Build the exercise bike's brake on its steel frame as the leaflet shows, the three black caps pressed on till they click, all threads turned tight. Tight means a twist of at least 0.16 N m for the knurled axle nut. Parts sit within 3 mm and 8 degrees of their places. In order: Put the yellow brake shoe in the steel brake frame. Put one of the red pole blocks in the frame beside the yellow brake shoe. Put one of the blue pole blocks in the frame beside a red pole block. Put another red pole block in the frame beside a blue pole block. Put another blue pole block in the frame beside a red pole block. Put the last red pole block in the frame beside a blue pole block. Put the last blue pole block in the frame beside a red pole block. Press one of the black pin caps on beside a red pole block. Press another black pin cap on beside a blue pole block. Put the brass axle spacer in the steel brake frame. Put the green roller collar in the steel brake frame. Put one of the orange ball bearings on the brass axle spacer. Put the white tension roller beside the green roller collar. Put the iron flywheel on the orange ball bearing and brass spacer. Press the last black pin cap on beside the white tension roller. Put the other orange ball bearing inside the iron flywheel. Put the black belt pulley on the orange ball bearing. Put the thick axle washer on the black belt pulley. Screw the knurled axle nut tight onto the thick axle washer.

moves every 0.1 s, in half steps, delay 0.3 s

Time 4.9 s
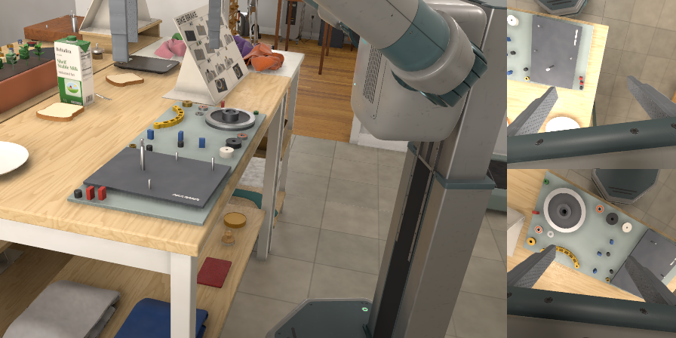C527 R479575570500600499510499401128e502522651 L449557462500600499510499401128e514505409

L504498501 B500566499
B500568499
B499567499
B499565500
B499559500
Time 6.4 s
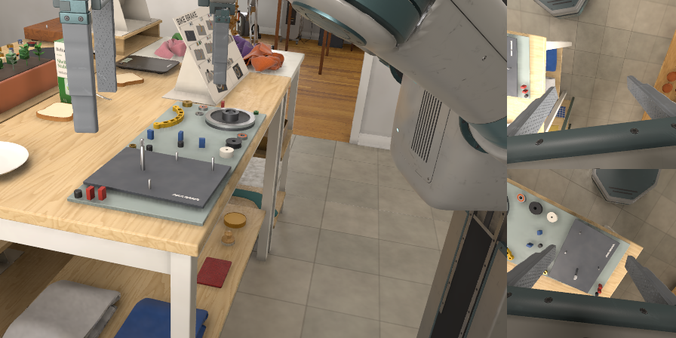C527 R486575502500600500510500400128e510522583 L456557394500600500510500400128e521505341

hold
hold
hold
R494510522500512500460 L506498501
R486522546500526500460 L512498497
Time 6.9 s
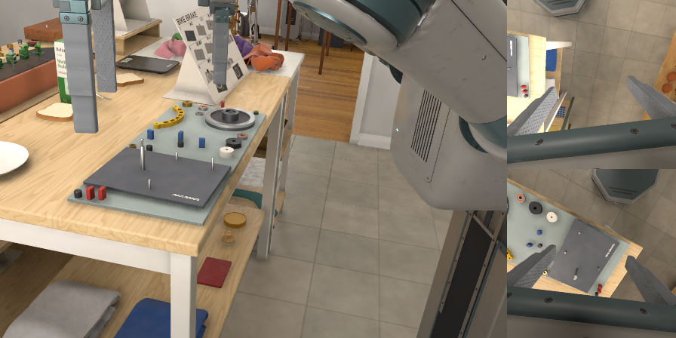C527 R486575502500600500510500400128e510522582 L456557394500600500510500400128e521505340

R476540577500544500460 L520498496
R467552601500556500460 L528498496
R464560614500564500460e557550572 L540498495
R461562621500568502477 L547498492
R459562622500570502500 L557498490
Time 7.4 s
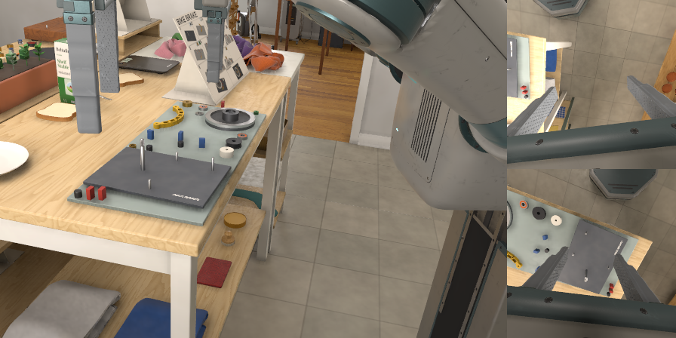C527 R484578507500600500499500400083e512524587 L457557394500600500510500400128e522505340

R459564624502570502500 L564498486
R459564624502570500500 L570498485
R459564624502570500500 L575498486
R459562624500570502500e549536536 L579498485e541496462
R459562624500570502500 L581498484
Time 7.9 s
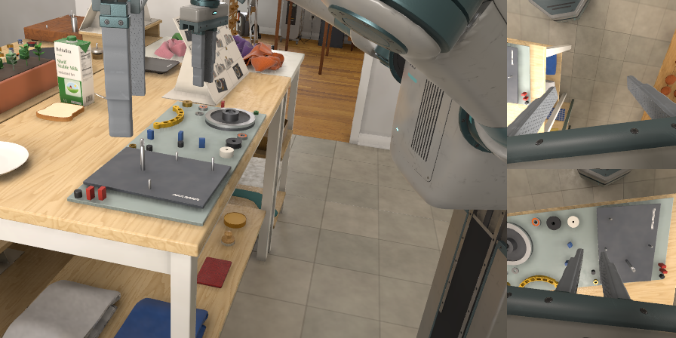C527 R475592533500600499451499413030e524535600 L467557392500600500510500400128e526505334

R459562622502570502500 L582498484
R459562622502570502500 L581500484
R457564622502570502500 L577498485
R457564622502570502500 L573500486
R457564622502570502500 L567498487
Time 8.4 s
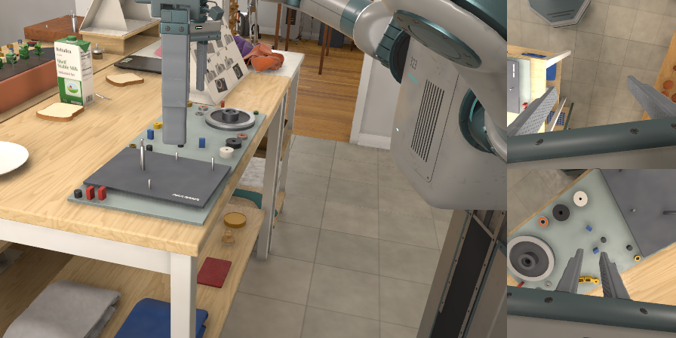C527 R467605558501600499416500446030e534543608 L483557390499600500510500400128e535504325

R459566620500570502500e500516502 L561498489
R461570613500568502500 L551498489
R465572602502564502500 L543500491e523498485
R473568575502552502500 L531500491
R482558549502536502500 L523498495
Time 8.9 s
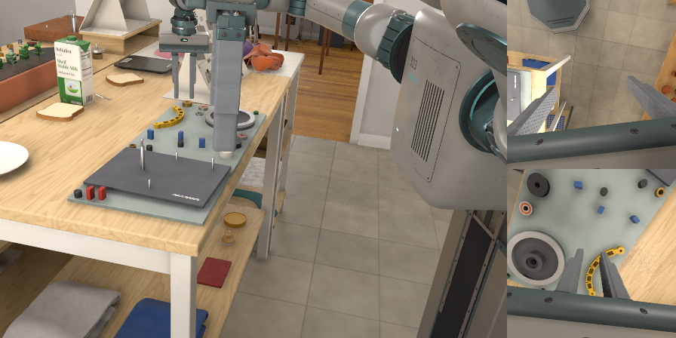C527 R458618582501600499400501491030e538549611 L496557387499600500510500400128e543505319

R491538523502520502500 L513498495
hold
R500504500
hold
R502498498500500502500
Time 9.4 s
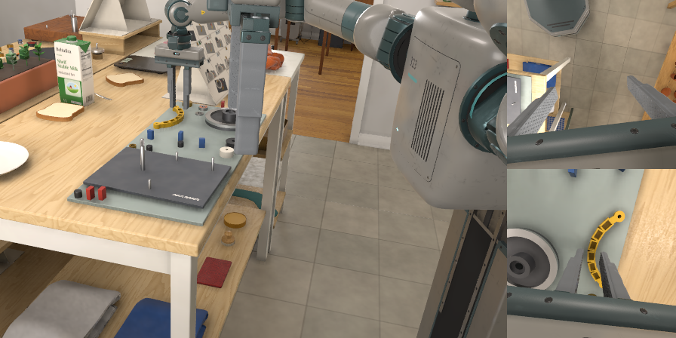C527 R454630595501600500402501520030e537551611 L500557386500600500510500400128e547505316

hold
hold
hold
hold
R503496497
R503494497 L505498497
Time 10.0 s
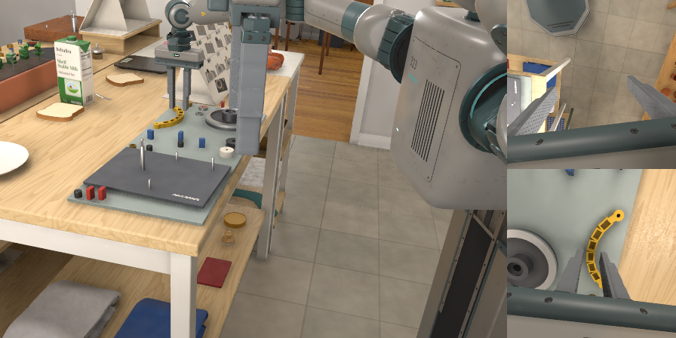C527 R454631595500600500402500521030e537552611 L501557386500600500510500400128e547505316

R505492497
R503494497
L505498497
hold
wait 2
R502510498
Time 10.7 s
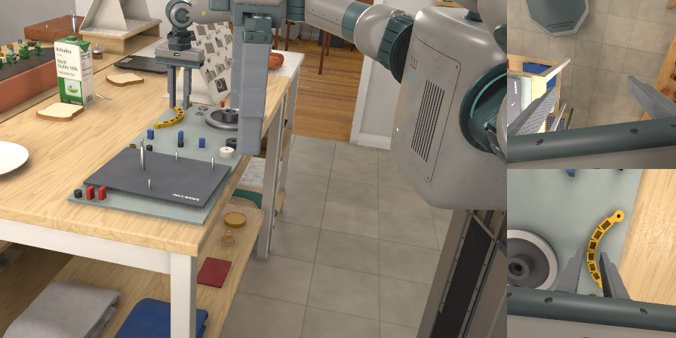C527 R454630595500600500402500521030e537552611 L501557386500600500510500400128e547505316

R502522498
R502532498
R502536498
R502536498
R504532499
R502522500
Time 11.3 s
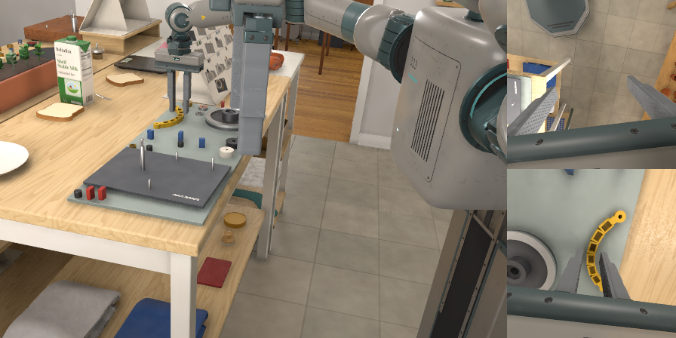C527 R454634595500600500402500521030e537553611 L501557386500600500510500400128e547505316

hold
R502502498
hold
hold
R502496498500500500470
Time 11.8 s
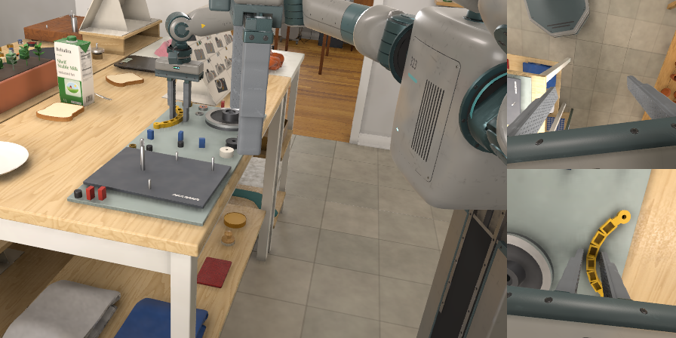C527 R454640595500600500402500521030e536554610 L501557386500600500510500400128e547505316

hold
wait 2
R503484497
R503458495
R505430476
R509412449
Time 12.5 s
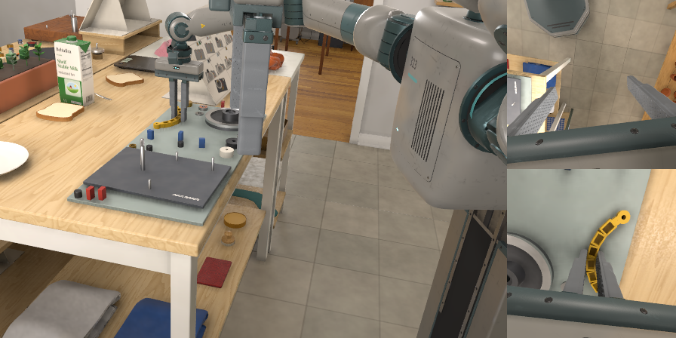C527 R454640595500600500402500521017e536554610 L501557386500600500510500400128e547505316

R514412415500502500500
R518426387e483470489
R520444369
R522458358
R523468354500502498500
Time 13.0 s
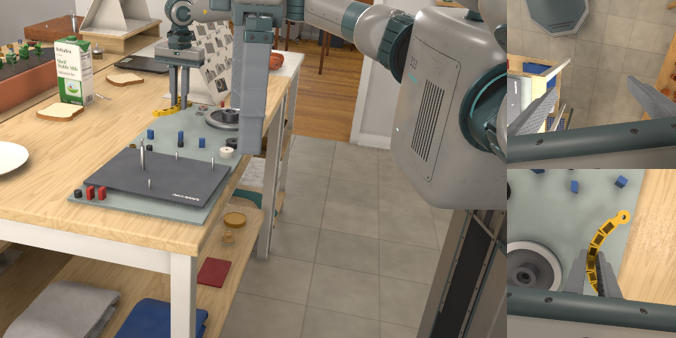C527 R455626586499600500402499522017e537551611 L501557386500600500510500400128e547505316

R525472353
R525474353
R525474353498502500500e437478454
R523472354e434472449
R523472354
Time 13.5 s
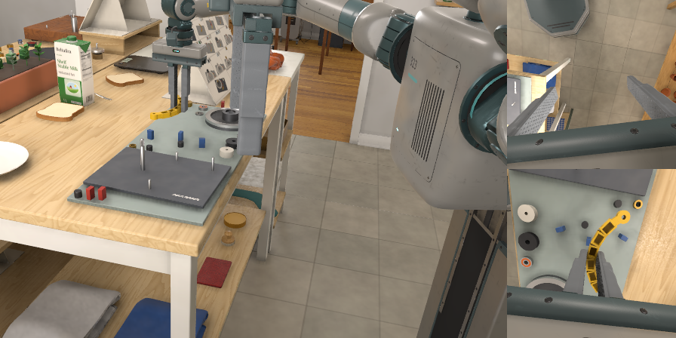C527 R459619559500600501403500523017e531547607 L501557386500600500510500400128e547505316

R523472354
R523474354498502498500
R524486356
R522504358e420484413
R521534373500502500500
